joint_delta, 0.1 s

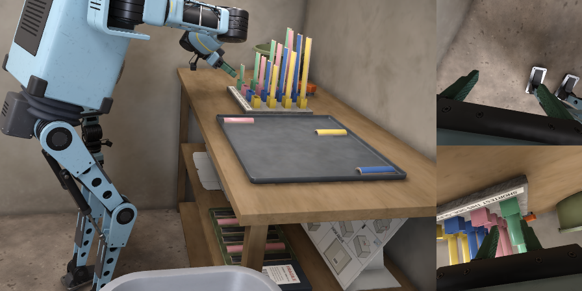R joints 103 12 -106 97 30 -101 -58, 568 -84 913, 72 -39 -57, 51 86 5, 41. L joints 40 28 -115 48 -161 17 -86, 143 322 378, 1 0 -100, 1 -100 0, 110. Torso joints 448. Base. Camera -475 -1332 1287, 58 72 -39, 80 -60 7

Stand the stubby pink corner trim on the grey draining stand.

R455526556559496389685500 L500500500500501500500500 B500500500
